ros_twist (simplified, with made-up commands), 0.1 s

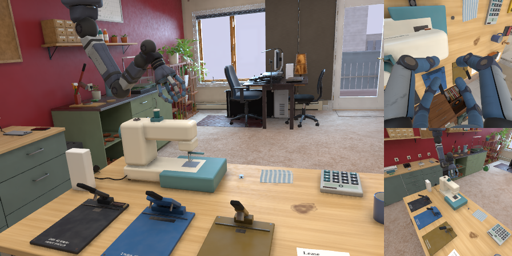R 330 357 1149, 34 37 -87, 93 3 38, 46, tips 0 -31 147, 30 0 146, 0 31 146, -31 0 147. Base. Camera 1597 135 1345, -94 21 -26, 23 97 -7

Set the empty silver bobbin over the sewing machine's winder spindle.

twist: {linear: {x: 0.000, y: 0.000, z: 0.000}, angular: {x: 0.00, y: 0.00, z: 0.00}}
gripper: {position: 0.046}
thumb: {thumb_x: 0.000, thumb_y: 0.000, thumb_z: 0.000}
index: {index_x: 0.000, index_y: 0.000, index_z: 0.000}
middle: {middle_x: 0.000, middle_y: 0.000, middle_z: 0.000}
ring: {ring_x: 0.000, ring_y: 0.000, ring_z: 0.000}
cmd_vel: {linear: {x: 0.089, y: 0.232}, angular: {z: -0.05}}
